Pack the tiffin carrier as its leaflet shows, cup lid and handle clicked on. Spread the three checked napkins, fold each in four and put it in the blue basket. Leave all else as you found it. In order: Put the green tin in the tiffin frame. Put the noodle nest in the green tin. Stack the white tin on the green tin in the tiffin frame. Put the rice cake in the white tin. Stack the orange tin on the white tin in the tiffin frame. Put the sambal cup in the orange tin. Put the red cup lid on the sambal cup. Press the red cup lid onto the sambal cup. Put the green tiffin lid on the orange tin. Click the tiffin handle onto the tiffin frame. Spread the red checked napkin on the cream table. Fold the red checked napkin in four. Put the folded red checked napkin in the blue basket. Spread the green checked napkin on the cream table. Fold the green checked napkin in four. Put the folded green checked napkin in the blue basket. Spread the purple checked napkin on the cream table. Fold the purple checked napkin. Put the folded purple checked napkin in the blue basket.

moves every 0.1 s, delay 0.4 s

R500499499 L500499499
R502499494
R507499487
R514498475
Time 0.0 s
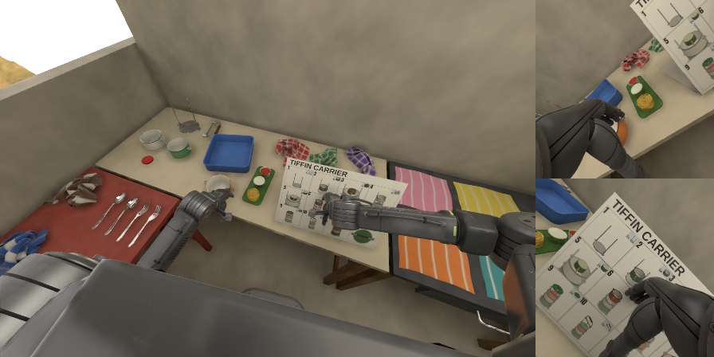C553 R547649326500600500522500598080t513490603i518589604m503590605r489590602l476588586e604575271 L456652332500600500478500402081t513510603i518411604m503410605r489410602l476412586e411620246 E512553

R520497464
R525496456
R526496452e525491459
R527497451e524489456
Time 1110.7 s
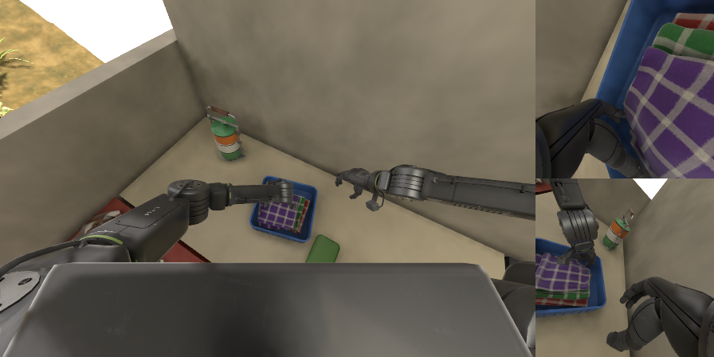C560 R560635319500600500448501585045t512510605i520568606m506568605r492534555l482533550e621551259 L496683333453588489474474407080t512507604i520414605m505414605r492466555l482468550e446603294 E500560

hold
L499501499
hold
L499501499
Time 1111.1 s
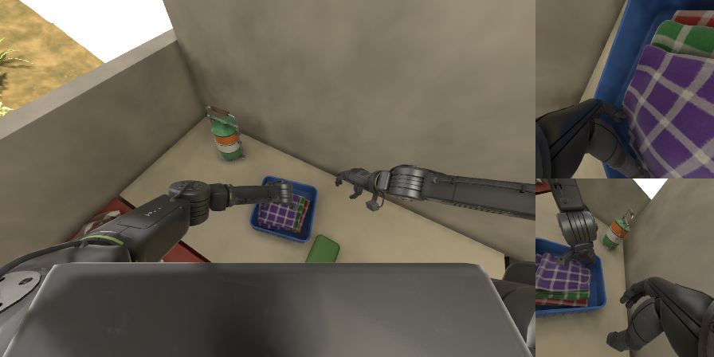C560 R560635319500600500448501585045t512510605i520568606m506568605r492534555l482533550e621551259 L495684333453588489474474407080t512507604i520414605m505414605r492466555l482468550e446604294 E500560

hold
hold
hold
hold
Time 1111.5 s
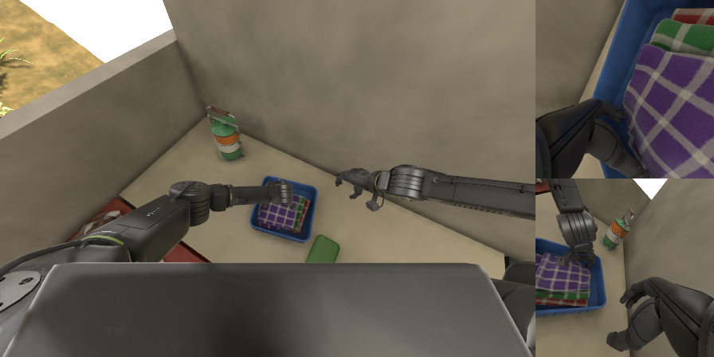C560 R560635319500600500448501585045t512510605i520568606m506568605r492534555l482533550e621551259 L495685333453588489474474407080t512507604i520414605m505414605r492466555l482468550e446604294 E500560

hold
Li501500499
Li501500499
Li501500499
Li501499498
Li501497497
Li501496497
Li501496498
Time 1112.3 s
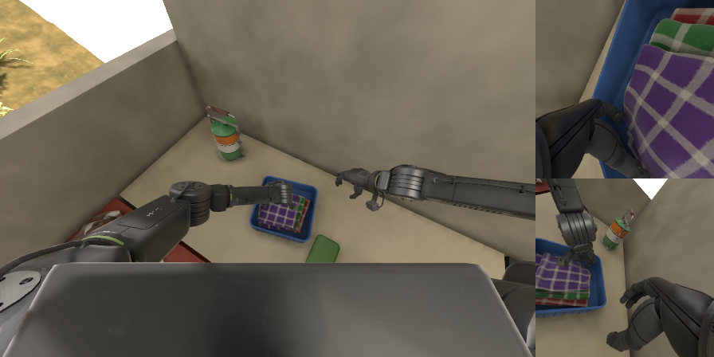C560 R560635319500600500448501585045t512510605i520568606m506568605r492534555l482533550e621551259 L495685334453588489474474407079t512507604i520417606m505414605r492466555l482468550e446604294 E500560

Li501498500
L497500499
L496500499i500499501
L495500499
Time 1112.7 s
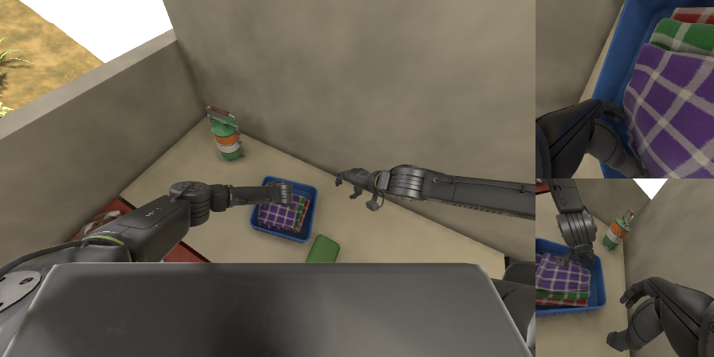C560 R560635319500600500448501585045t512510605i520568606m506568605r492534555l482533550e621551259 L495685333453588489474474407081t512507604i520413603m505414605r492466555l482468550e446604294 E500560

L494500499i500500501
L494500499i500501501
L493500499i500502501
L494500498
L494500498i500503501
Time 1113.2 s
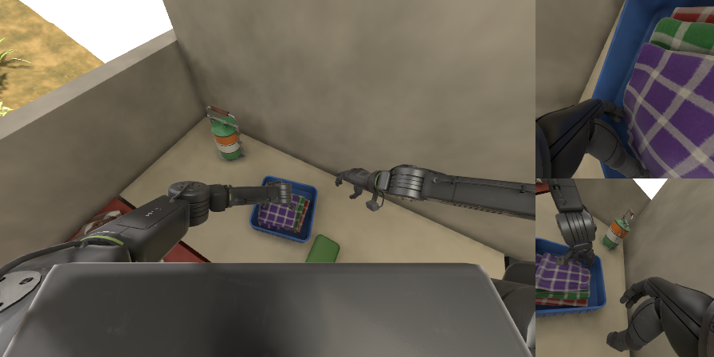C560 R560635319500600500448501585045t512510605i520568606m506568605r492534555l482533550e621551259 L495685333453588489474474407081t512507604i520412604m505414605r492466555l482468550e445604294 E500560

L495500498
L494500499
L494500499i500502500
L494500499
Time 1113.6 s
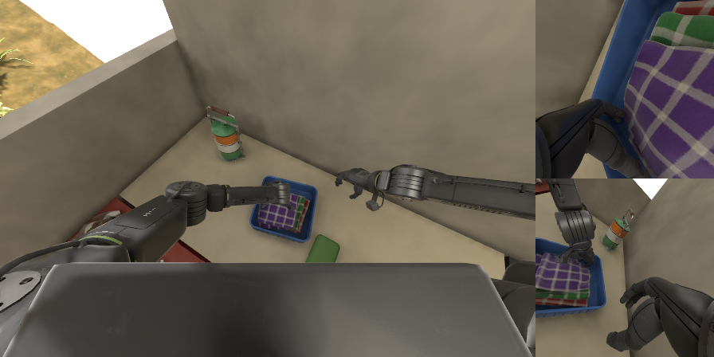C560 R560635319500600500448501585045t512510605i520568606m506568605r492534555l482533550e621551259 L493685333453588489474474407081t512507604i520413605m505414605r492466555l482468550e444604294 E500560

L494500499
hold
hold
L498500499i501500500
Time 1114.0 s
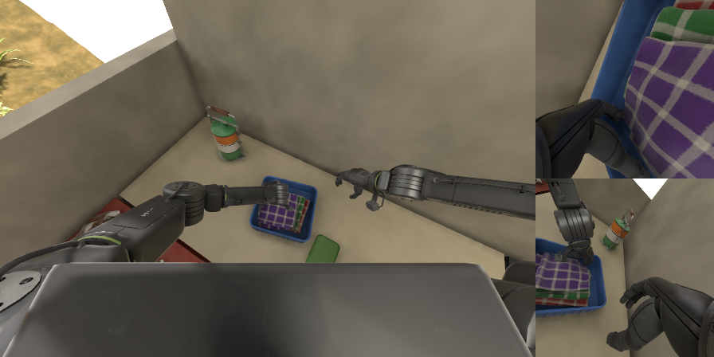C560 R560635319500600500448501585045t512510605i520568606m506568605r492534555l482533550e621551259 L492685333453588489474474407080t512507604i520415606m505414605r492466555l482468550e442604294 E500560

hold
hold
Li500499500
hold
hold
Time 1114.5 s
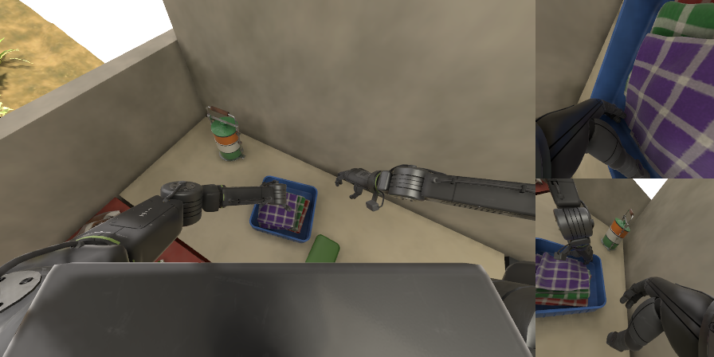C560 R560635319500600500448501585045t512510605i520568606m506568605r492534555l482533550e621551259 L491685333453588489474474407080t512507604i520415605m505414605r492466555l482468550e441604294 E500560

L499499499
L499497499
L499492499
L500485499t500497500i500503500m500503500
L501477498501499498500i500501500m500501500e490491508
L501470498501499495500t500492502i500504501m500504501r500500499l500499499
L501466499502499493500t500496500i500504500m500504500r500500501l500499500
L500465500502499491500t500492500i500510500m500510500r500500501
L498465504502500490500t500493499i500510500m500511500l500500501
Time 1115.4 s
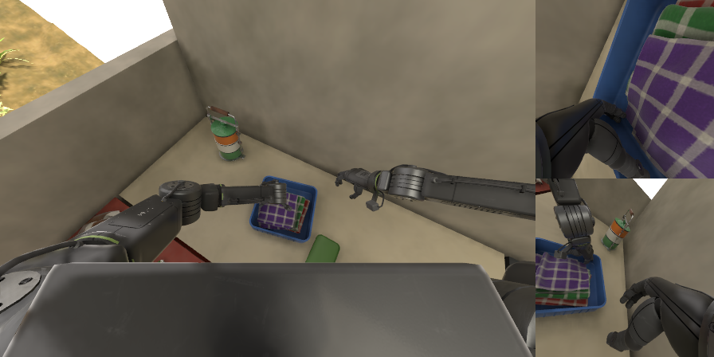C560 R560635319500600500448501585045t512510605i520568606m506568605r492534555l482533550e621551259 L491682333453588489474474407077t513505605i520416605m505416605r492466555l482468550e439603295 E500560

L497466509501500489500t500493499i500503500m500505500
L495467513501501488500t500498500i500503500m500504500r500500499
L494468515501501487500t500501500i500499500m500501500e474485505
L493468515501502487500t500495500i500503500m500505499l500500499e473484504
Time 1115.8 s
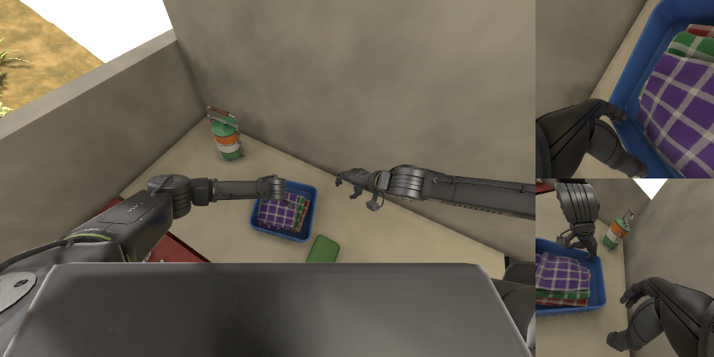C560 R560635319500600500448501585045t512510605i520568606m506568605r492534555l482533550e621551259 L492671333461591490473479406062t513497605i520424606m505423605r492466556l482467550e431599297 E500560

L493468515501502487500t500499500i500501500m500501500l500501500e475485503
L493468515502502487500t500498500m500502500e476486502
L494469514502501488500t500491499i500505499m500504499r500500498l500500499
L494473512501501489500t500501500i500501500m500499500r500500501l501500500
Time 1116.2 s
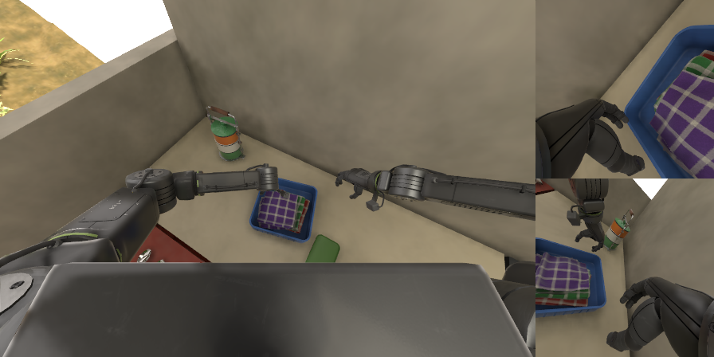C560 R560635319500600500448501585045t512510605i520568606m506568605r492534555l482533550e621551259 L491660337474596492470484406054t513494605i520427606m505428606r492466555l482467550e422595299 E500560

L495479509501501492500t500502500m500498500r500500501
L497486505l500500501
hold
L499497500500500499500
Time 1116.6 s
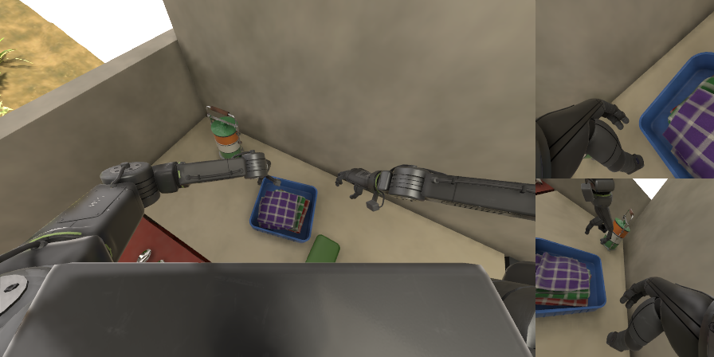C560 R560635319500600500448501585045t512510605i520568606m506568605r492534555l482533550e621551259 L489650343488599494466490407044t513488605i520431605m505432605r492466554l482467549e415590299 E500560

hold
hold
hold
hold
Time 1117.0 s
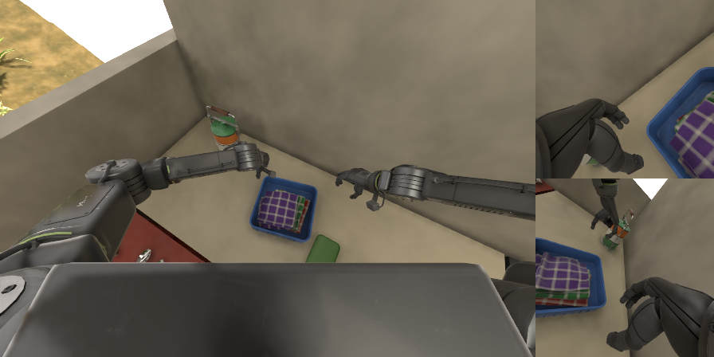C560 R560635319500600500448501585045t512510605i520568606m506568605r492534555l482533550e621551259 L489645345493600495464493407050t513492605i520429606m505429605r492466556l482467550e413589299 E500560

L499500499
L499501499
hold
hold
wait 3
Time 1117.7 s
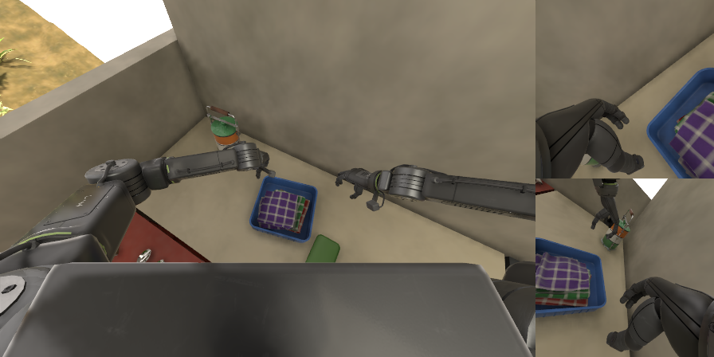C560 R560635319500600500448501585045t512510605i520568606m506568605r492534555l482533550e621551259 L489646345494600494465492407050t513492605i520429606m505429605r492466556l482467550e412589299 E500560

hold
hold
hold
hold
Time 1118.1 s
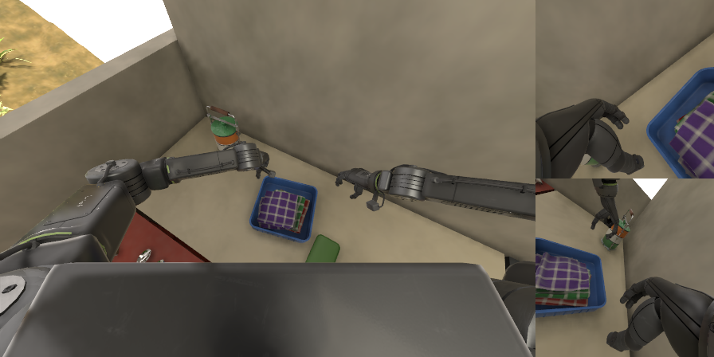C560 R560635319500600500448501585045t512510605i520568606m506568605r492534555l482533550e621551259 L489646345494600494465492407050t513492605i520429606m505429605r492466556l482467550e412589299 E500560

hold
hold
hold
hold
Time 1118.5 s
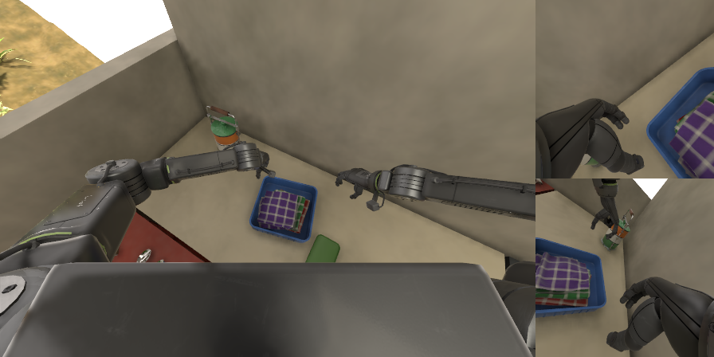C560 R560635319500600500448501585045t512510605i520568606m506568605r492534555l482533550e621551259 L489646345494600494465492407050t513492605i520429606m505429605r492466556l482467550e412589299 E500560

done
